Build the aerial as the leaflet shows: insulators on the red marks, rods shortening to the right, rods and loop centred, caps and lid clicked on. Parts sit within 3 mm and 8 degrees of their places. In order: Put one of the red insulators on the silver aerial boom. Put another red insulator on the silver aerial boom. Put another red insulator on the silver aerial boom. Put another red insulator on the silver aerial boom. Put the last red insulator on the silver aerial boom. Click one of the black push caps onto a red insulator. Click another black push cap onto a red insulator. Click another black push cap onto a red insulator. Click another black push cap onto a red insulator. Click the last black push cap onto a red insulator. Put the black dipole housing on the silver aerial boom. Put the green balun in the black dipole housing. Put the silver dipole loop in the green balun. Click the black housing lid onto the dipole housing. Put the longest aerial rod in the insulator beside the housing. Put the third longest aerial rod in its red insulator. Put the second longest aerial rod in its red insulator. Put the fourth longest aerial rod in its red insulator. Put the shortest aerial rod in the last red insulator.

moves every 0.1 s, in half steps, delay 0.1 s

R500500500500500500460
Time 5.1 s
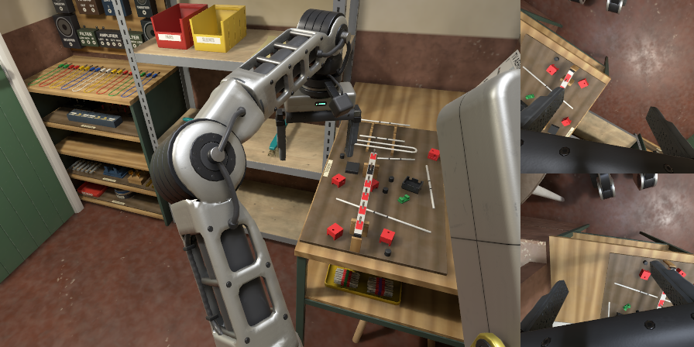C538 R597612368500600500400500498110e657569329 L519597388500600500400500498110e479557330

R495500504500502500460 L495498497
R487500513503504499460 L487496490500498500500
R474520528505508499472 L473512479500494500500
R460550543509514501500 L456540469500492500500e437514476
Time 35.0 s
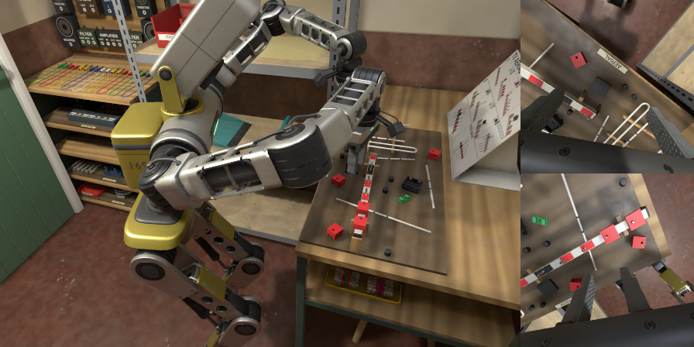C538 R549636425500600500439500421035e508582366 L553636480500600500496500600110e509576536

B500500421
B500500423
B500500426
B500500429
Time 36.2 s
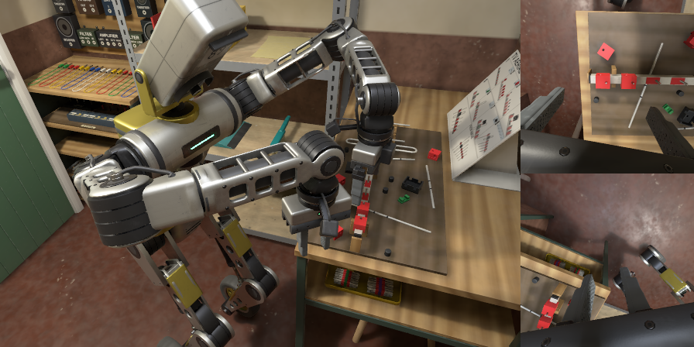C538 R516636365500600500405500470035e448582340 L551636407500600500554500584110e547576479

B500500470
B500500476
L499500502 B500500481
B500500487
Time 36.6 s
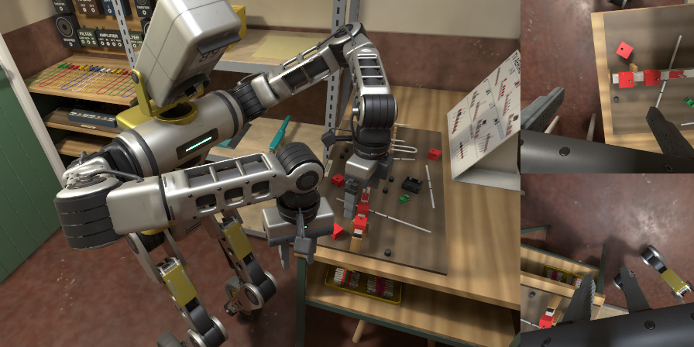C538 R508636358500600500402500479035e438582340 L547636397500600500562500579110e549576469

R502500501 L502500501 B500500493
L502500501
hold
hold
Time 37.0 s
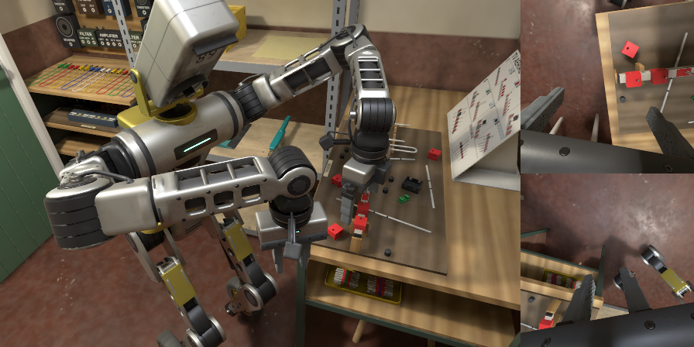C538 R506636356500600500402500481035e436582340 L545636394500600500564500577110e550576466

hold
L497484510500502500460
L491472523500504500460
L482480545500506500460
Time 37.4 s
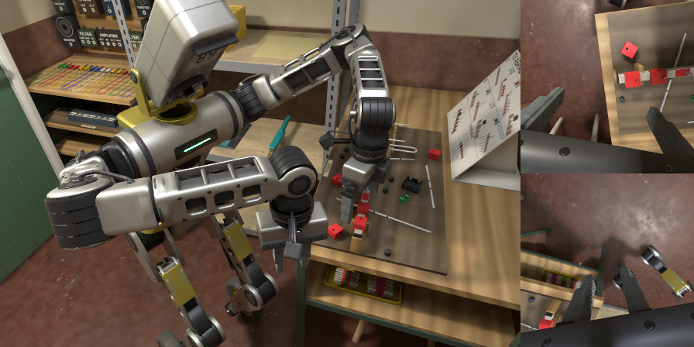C538 R506636356500600500402500481035e436582340 L545635395500600500564500577110e550575467

L476498560500508500464
L477522558500510500500
L481546547500512500500e508516540
L487574534502514501500e512524523
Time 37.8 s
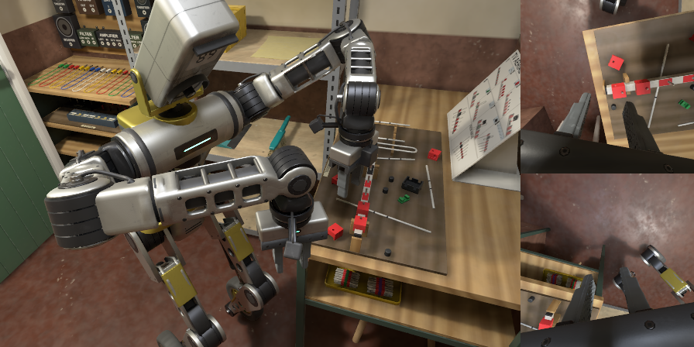C538 R506636356500600500402500481035e436582340 L541634406500600499568500573044e551576478

L490596524502516501500e516534508
L493608515500516500500e518538497
L497604510500514500500e518536490
L497582505500510500500
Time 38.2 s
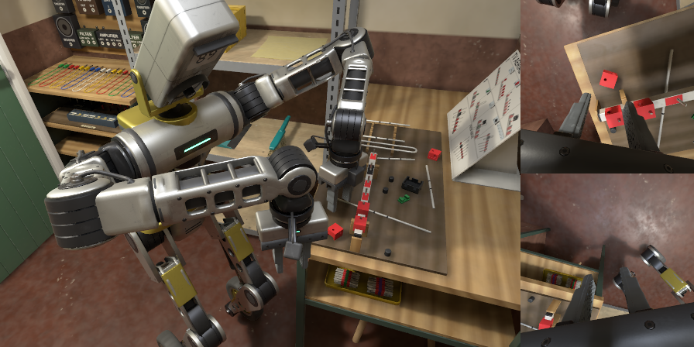C538 R506636356500600500402500481035e436582340 L538654412500600500576500565044e554583481

L499556502e512530491
L500530500
hold
hold
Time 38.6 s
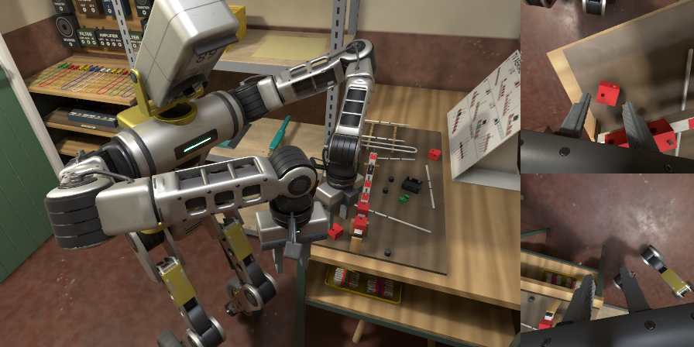C538 R506636356500600500402500481035e436582340 L538667413500600500579500561044e557589478

hold
hold
L501512503500502500500
L501524503
L499530502e506520494
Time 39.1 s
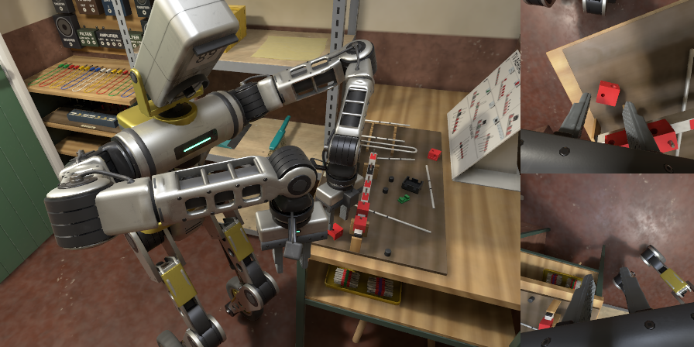C538 R506636356500600500402500481035e436582340 L538668413500600500579500561044e557589478

L500530500e508528495
L500526500e507524497
L500520500e503514495
L500512500e502508497
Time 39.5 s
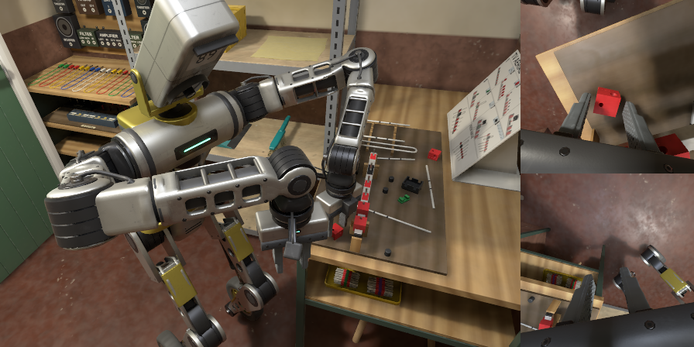C538 R506636356500600500402500481035e436582340 L538674413500600500580500560044e558594478

Le501504498
hold
L500500500500500500460
L500500500500500500460
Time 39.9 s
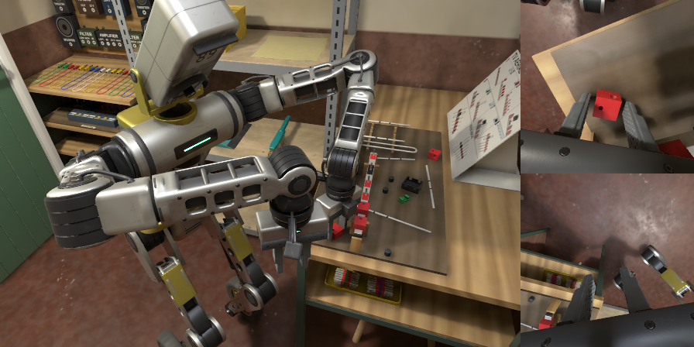C538 R506636356500600500402500481035e436582340 L538676413500600500580500561044e559595477

L500500500500500500471
hold
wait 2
L500476500
L500454500500496500500
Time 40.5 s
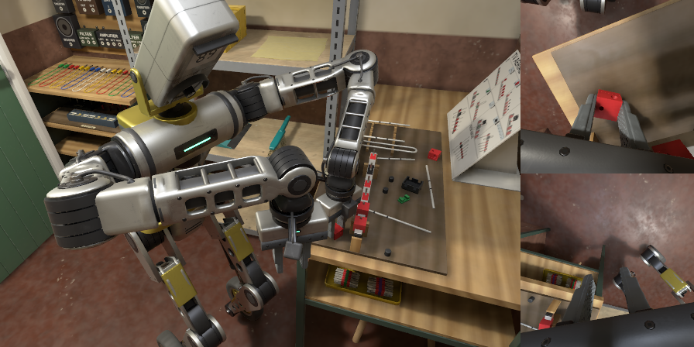C538 R506636356500600500402500481035e436582340 L538675413500600500580500561029e559595477

L502446501500472500500
L503452502500444500500
L505458503500426500500
L508462507500416500500e490476513
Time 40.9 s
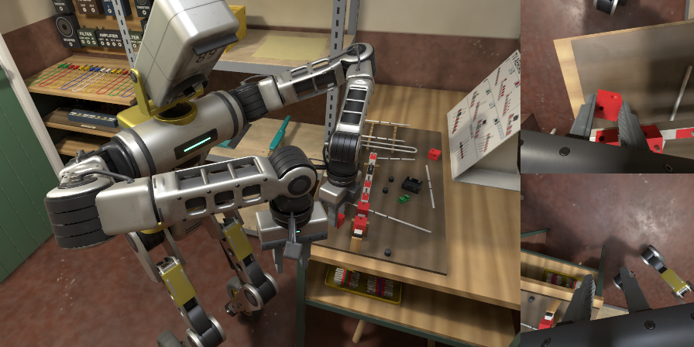C538 R506636356500600500402500481035e436582340 L538664413500600500559500580029e558591480

L509468508500412500500
L511472509500412500500
L513476513500410500500
L515480514500410500500e493488519
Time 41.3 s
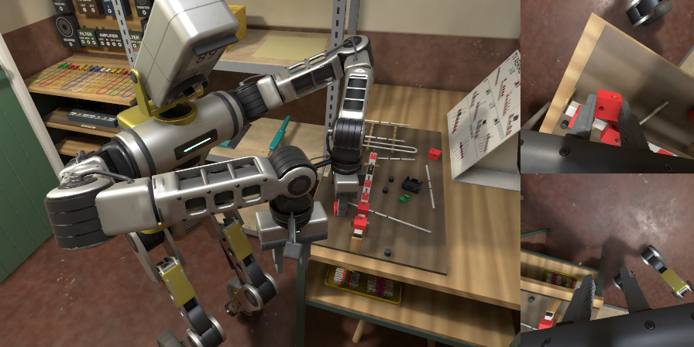C538 R506636356500600500402500481035e436582340 L541657415500600500498500600029e556588484

L517484515500410500500e493488519
L517486515500410500500e499506521
L518488516500410500500e501512522
L518490516500412500500
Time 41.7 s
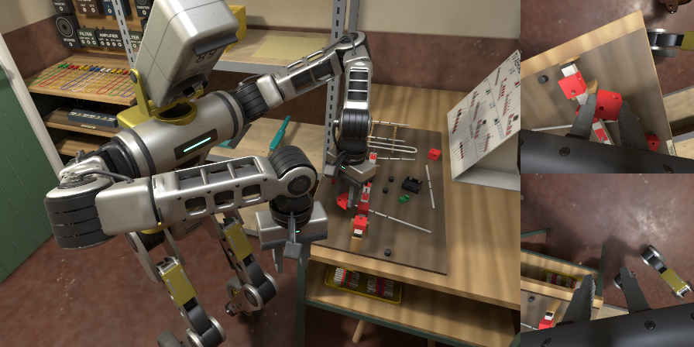C538 R506636356500600500402500481035e436582340 L544654418500600500435500576029e555587488

L520492517500412500500
L520494517500410500500e499512521
L520494517500410500500e500516519
L520496517500410500500e499510518
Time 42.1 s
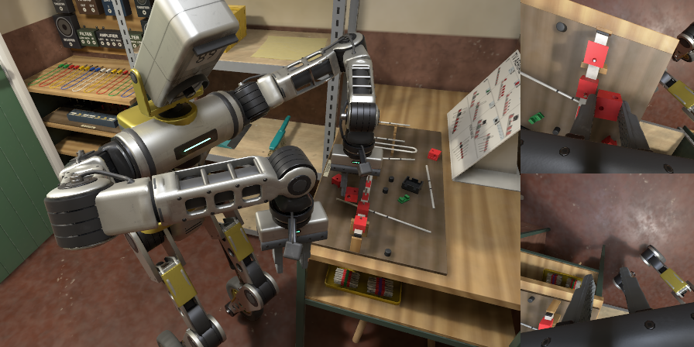C538 R506636356500600500402500481035e436582340 L548652422500600500402500519029e555589493

L521496520500410500500e495504523
L523498521500410500500e498516522
L524500522500412500500e500522523
L526500523502412501500
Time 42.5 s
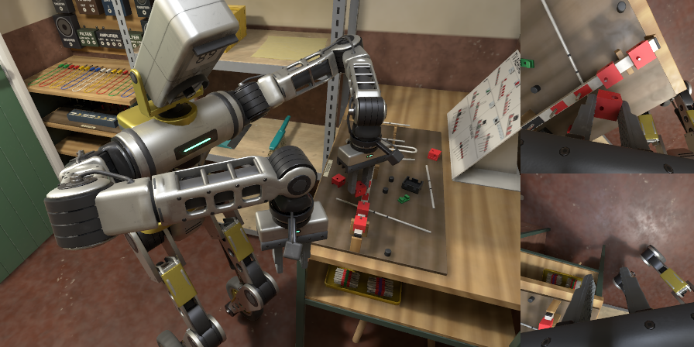C538 R506636356500600500402500481035e436582340 L554652427500600500416500446029e554593499

L526500523500414500500
L528504524501420498500
L524510519501440498500
L515512514500462500500
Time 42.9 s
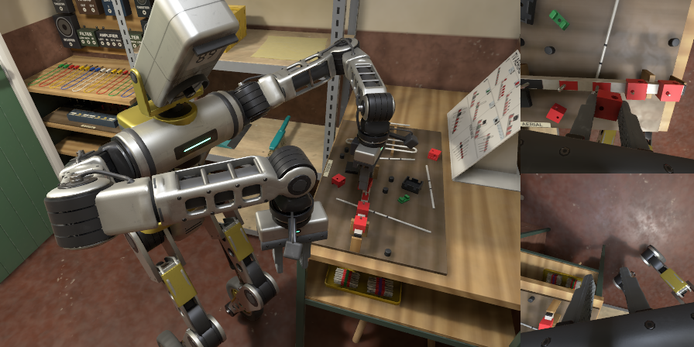C538 R506636356500600500402500481035e436582340 L559652432500600500455500411029e554595503

L508510507500482500500e501516505
L503504502
hold
hold
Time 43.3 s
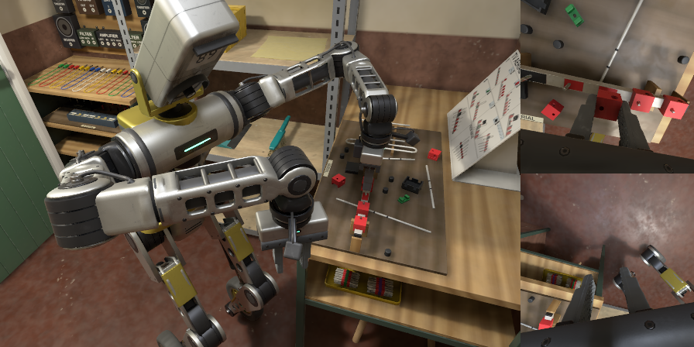C538 R506636356500600500402500481035e436582340 L561654433500600500466500406029e554598505

L500506500496500502500
L500514500493498503500
L500520500
L498522499
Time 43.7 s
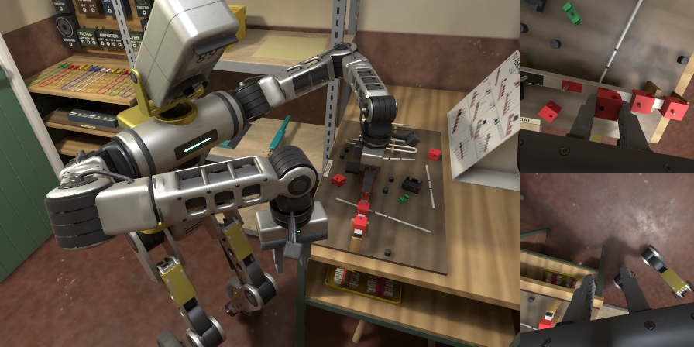C538 R506636356500600500402500481035e436582340 L561656433499600497467497406029e553599506

L498526499
L500528500
L500526500503500499500
L500520500504500498500
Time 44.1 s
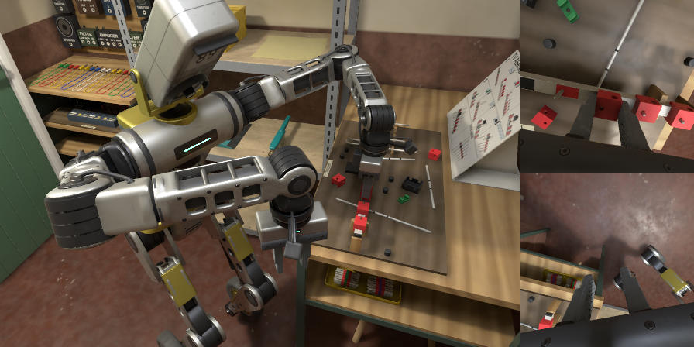C538 R506636356500600500402500481035e436582340 L561661433499600498467497406029e554600506

L500510500504500498500
L500502500
hold
hold
L500500500500500500510
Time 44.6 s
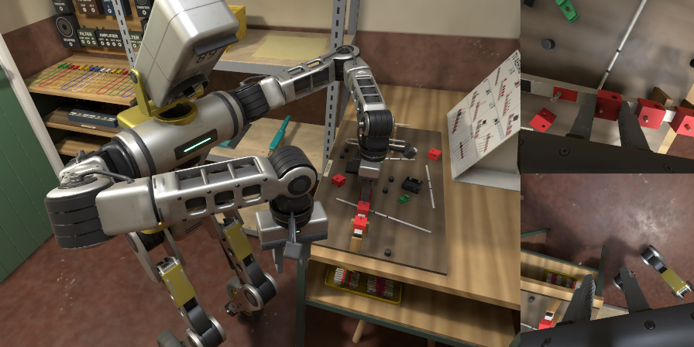C538 R506636356500600500402500481035e436582340 L561663433500600500467500406029e554600504

L500500500500500500508
hold
hold
hold
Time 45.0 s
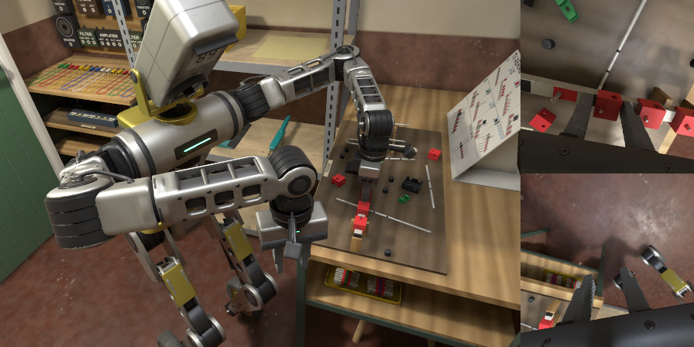C538 R506636356500600500402500481035e436582340 L560663433500600500467500406037e554600504

hold
L500476500
L498454503500504500500
L491458523500510500500
L483478548500520500507
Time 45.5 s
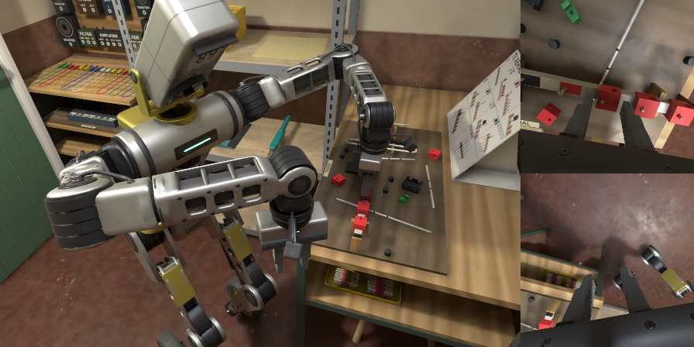C538 R506636356500600500402500481035e436582340 L560657433500600500465500407037e554599505

L474502573500534500500
L469520591500548500500
L464534598502552501500
L466540592502548501500
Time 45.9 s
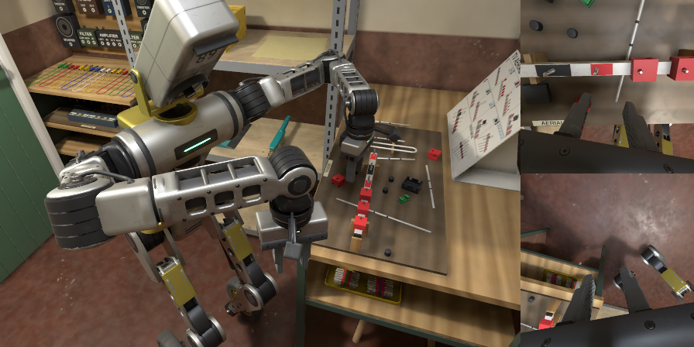C538 R506636356500600500402500481035e436582340 L554659450500600499440500420044e547609519

L474540571502534501500
L483536548502520501500
L493522524
L498508508500502500500
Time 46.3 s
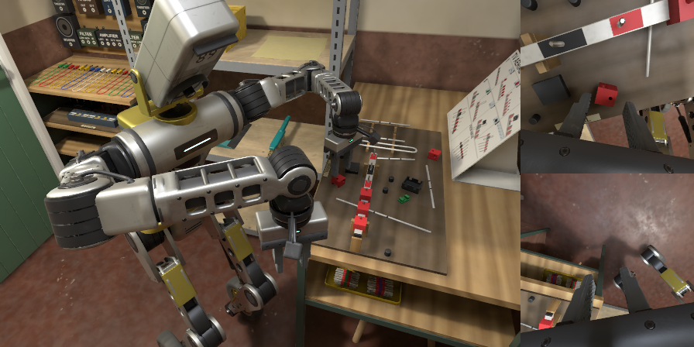C538 R506636356500600500402500481035e436582340 L549667464500600500424500436044e534622533

hold
hold
L501512498
L501524498
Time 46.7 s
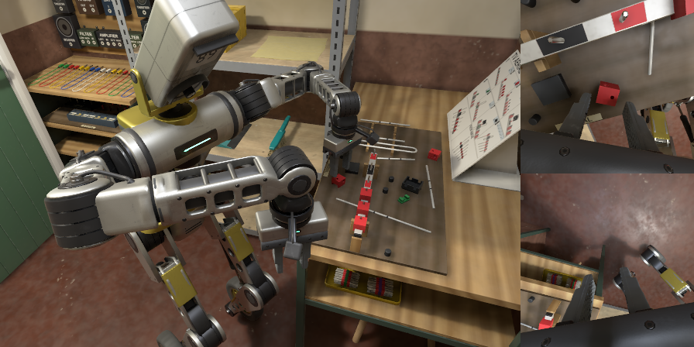C538 R506636356500600500402500481035e436582340 L549667464500600500423500436044e533623534

L500530500
L500530500
L500528500
L500522500
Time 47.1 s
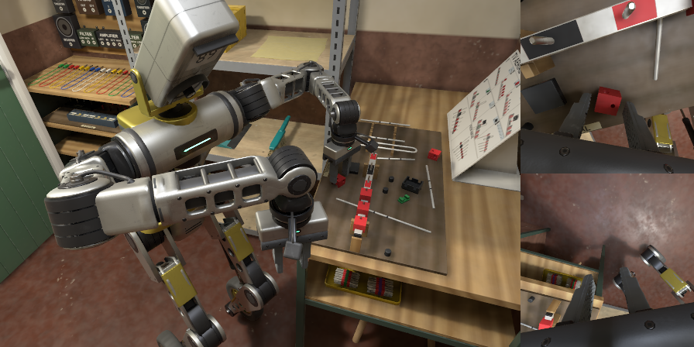C538 R506636356500600500402500481035e436582340 L549674464500600500423500436044e533622534

L500512500
hold
hold
L500498500500502500460
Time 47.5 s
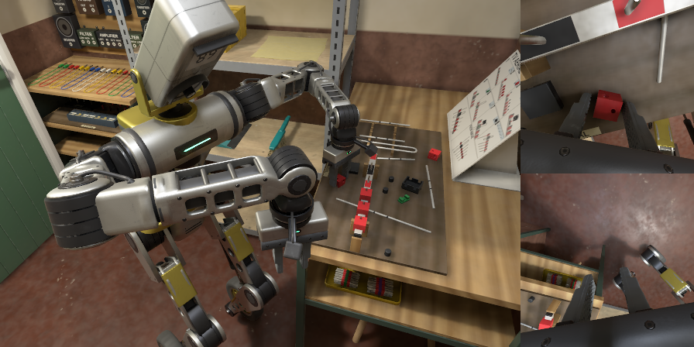C538 R506636356500600500402500481035e436582340 L549676464500600500423500436044e533622534

L500500500500502500460
L500500500500500500460
hold
hold
hold
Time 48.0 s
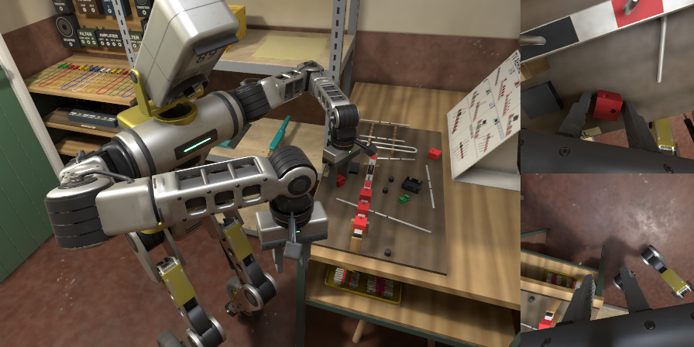C538 R506636356500600500402500481035e436582340 L549676464500600500423500436044e532622534

L500500500500500500490
L500500500500500500490
L500500500500500500490
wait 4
L500486500500510500500
L501470498500524500500
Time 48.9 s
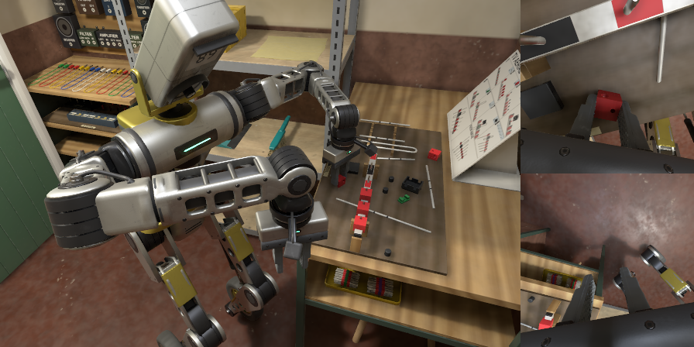C538 R506636356500600500402500481035e436582340 L549676464500600500423500437029e533622534

L502460497500546500500
L505458496500566500500
L507460492500576500500
L509464489500580500500
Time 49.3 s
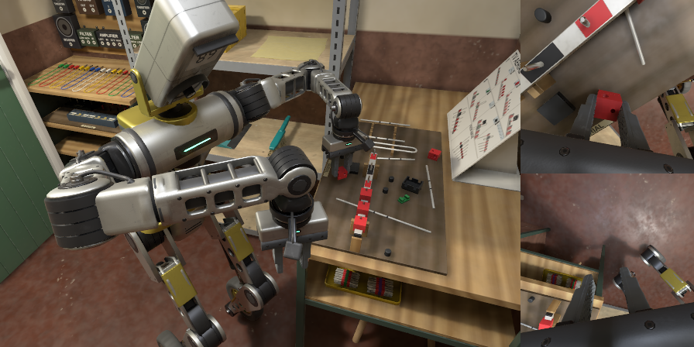C538 R506636356500600500402500481035e436582340 L550667463500600499404500471029e534621534

L510468487500582500500
L513470487500584500500
L514474485500584500500
L515476483500584500500
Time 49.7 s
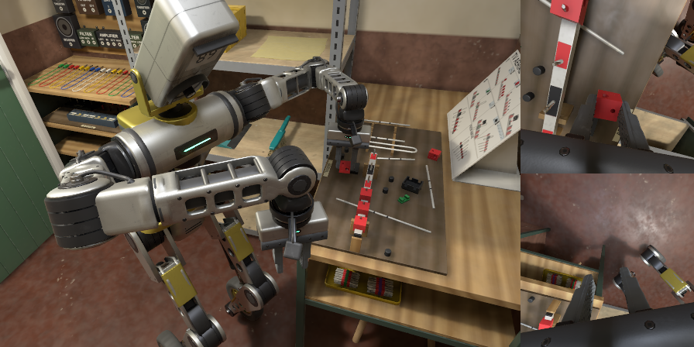C538 R506636356500600500402500481035e436582340 L552660460500600500405500533029e537618531

L516480482500584500500
L518482478500582500500
L521484477500582500500
L522486476500584500500
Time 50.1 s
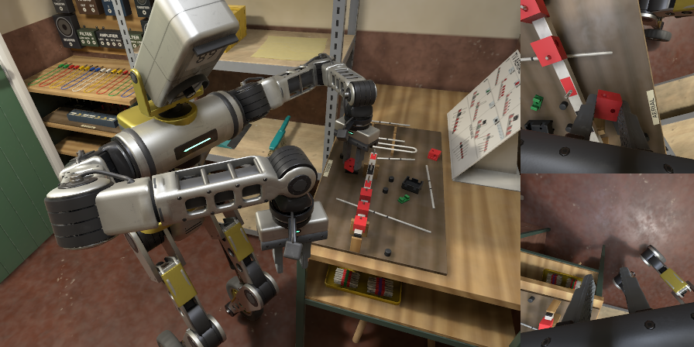C538 R506636356500600500402500481035e436582340 L556655456499600500442500582029e542614526

L523488474500584500500
L524490472498582499500
L525490471498576499500e517478473
L525494471501568498500e518476471
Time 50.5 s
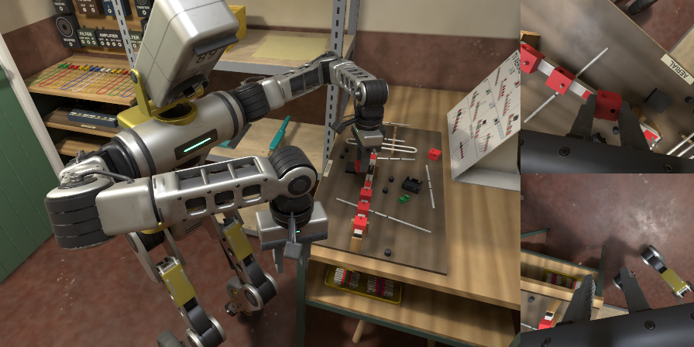C538 R506636356500600500402500481035e436582340 L561653450499600500501500600029e546611521

L522502476501550498500e513482478
L516510482500530500500
L508506491500514500500
hold
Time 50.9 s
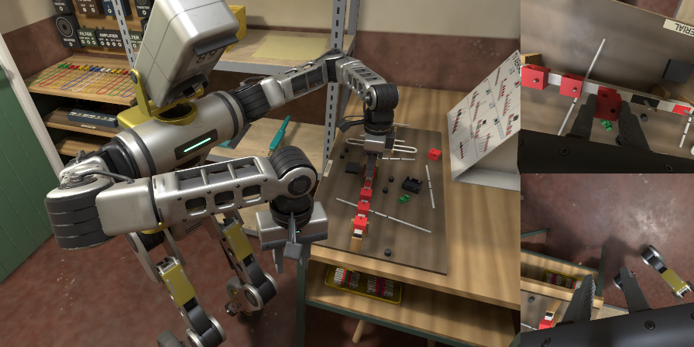C538 R506636356500600500402500481035e436582340 L565654446500600501533500594029e550606515

L500500500
hold
hold
L500506500496502502500
L499512502493502503500
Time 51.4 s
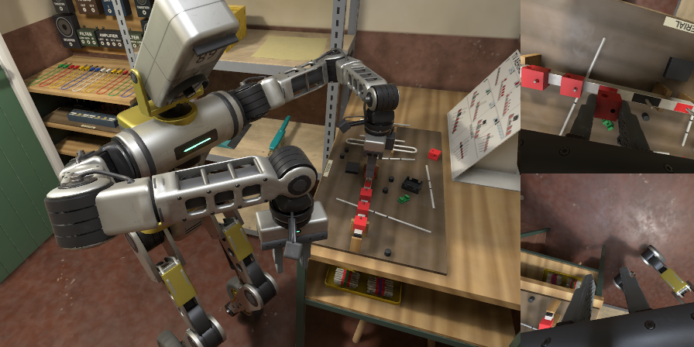C538 R506636356500600500402500481035e436582340 L565654445500600500533500594029e550607515

L499520502
L500524500
L500526500
L500528500
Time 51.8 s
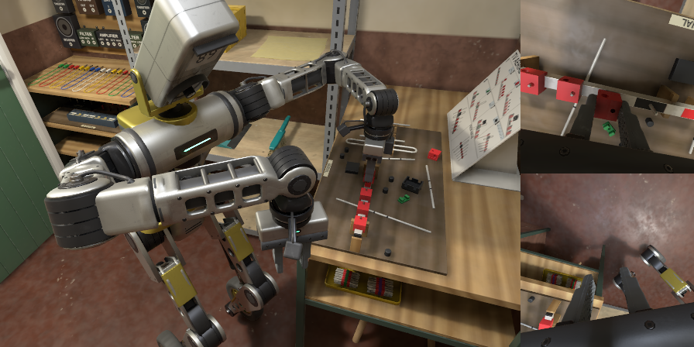C538 R506636356500600500402500481035e436582340 L565659446499600498534503594029e549608517

L500526500503500499500
L500520500504500498500
L500510500504500498500
hold
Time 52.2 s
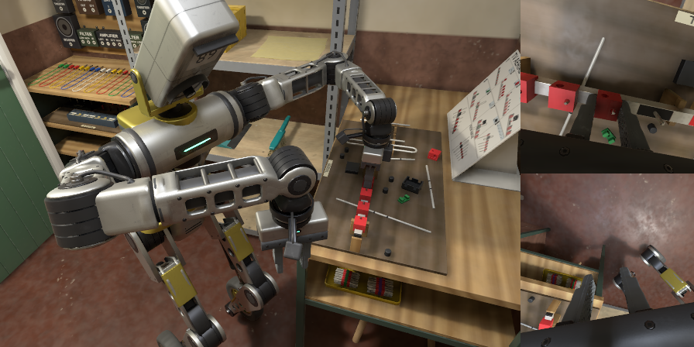C538 R506636356500600500402500481035e436582340 L565663446500600500534501594029e549609516

hold
L500500500500500500510
L500500500500500500508
hold
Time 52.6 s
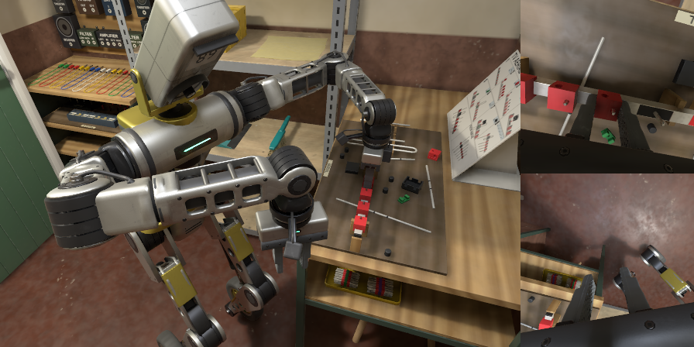C538 R506636356500600500402500481035e436582340 L565663446500600500534500594039e549609516

hold
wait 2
L500478500
L503456502500496500500
L518456513501482503500
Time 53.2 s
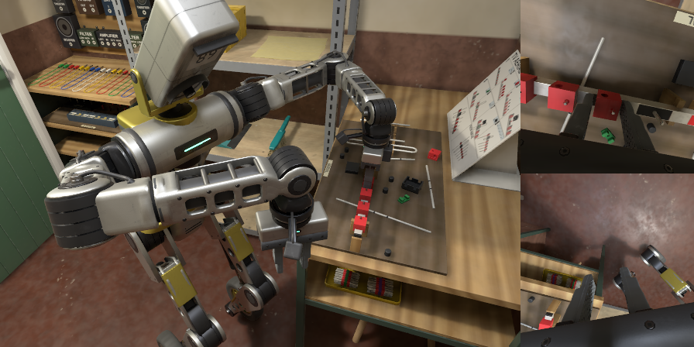C538 R506636356500600500402500481035e436582340 L565660446500600500534500594037e549608516

L532470529501466505505
L547484542501448505500
L556496550500436507500
L557504548499428509500
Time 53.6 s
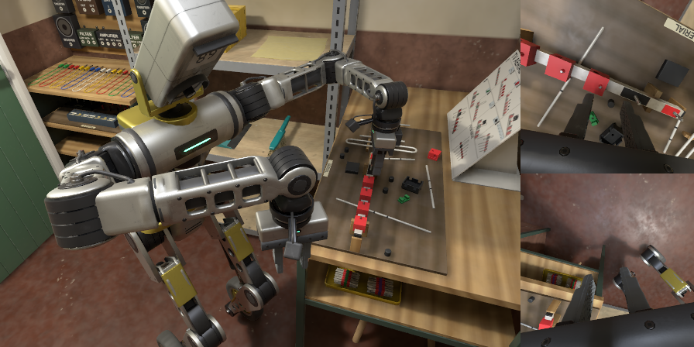C538 R506636356500600500402500481035e436582340 L571654451497600500510500599037e548609518

L554508546499424509500
L551508543498424508500
L551510540496424507500
L549510539495422509500
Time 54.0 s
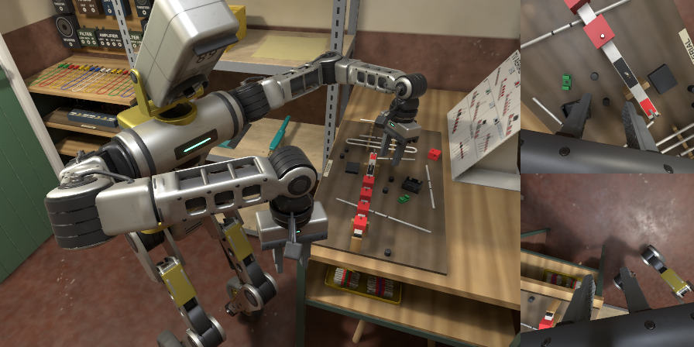C538 R506636356500600500402500481035e436582340 L585656463490599494449500586042e545612522

L549508539493422508500
L550508537492422505500
L550508537493420503500
L552510538492420502500
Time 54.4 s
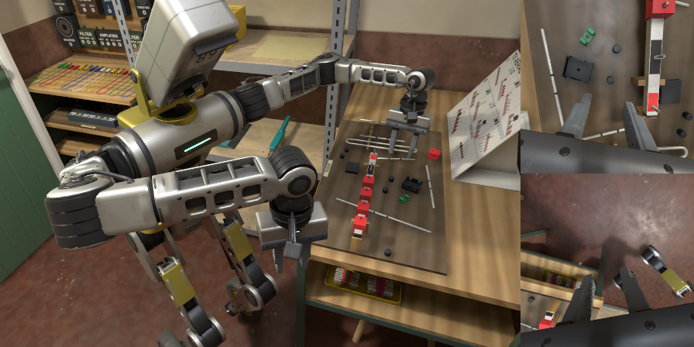C538 R506636356500600500402500481035e436582340 L594658470491598484413500549042e544613524

L553510539490422501500
L555508540491422499500
L557508541491424499500
Re500500500 L559510545490424497500e494512506
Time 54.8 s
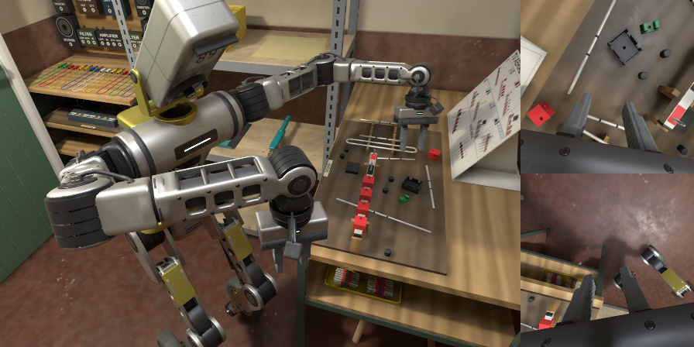C538 R506636356500600500402500481035e436582340 L606660479502597475400500491042e542614527

L563512547491426495500
L567514547492430493500
L564518548496438495500
L552520538498456496500
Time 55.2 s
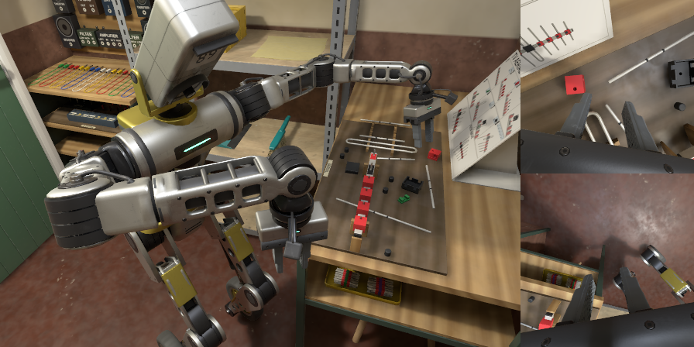C538 R506636356500600500402500481035e436582340 L619662489519595475420500440042e541615527

L537522524498472496500
L520514510
L508504502
hold
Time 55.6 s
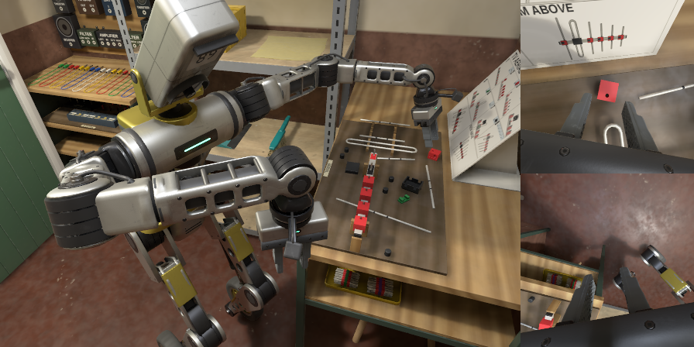C538 R506636356500600500402500481035e436582340 L628666495526594478436500423042e543614525

L498500499500500500500
L498500499
L500502500
L501512498500498500500
